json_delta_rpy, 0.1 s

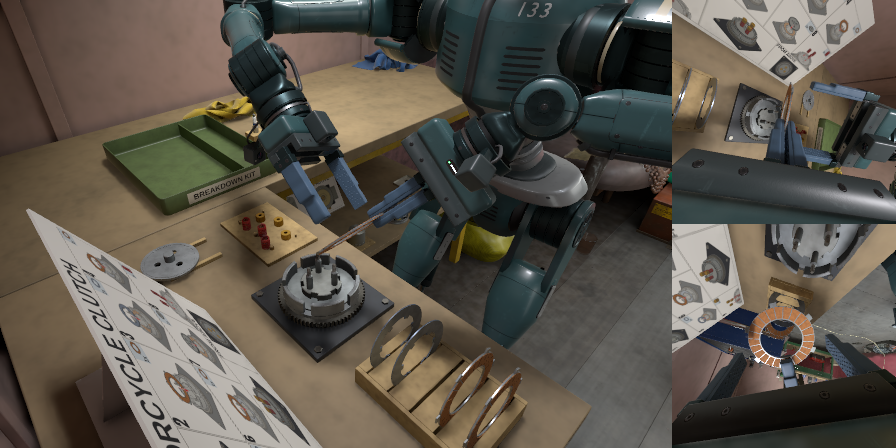R 472 33 209, -1 76 -65, -86 -34 -38, 110. L 453 89 213, 50 -56 -66, 0 -76 65, 2. Base. Camera 784 379 515, -54 -61 -58, -74 67 -1

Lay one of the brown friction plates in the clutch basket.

{"right": {"position": {"x": 1.6, "y": 6.9, "z": -6.9}, "rotation": {"roll": 0.0, "pitch": 0.0, "yaw": -0.5}}, "left": {"grip": 0.00}}
